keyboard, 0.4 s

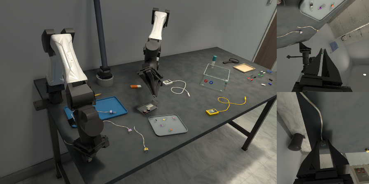R -109 618 501, 27 94 -22, 65 -1 76, 30. L 133 489 761, 1 44 -90, 77 -58 -28, 8. Camera 634, 6 54 84, 99 -12 0

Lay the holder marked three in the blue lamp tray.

R> d1 f2 s1 L> x5
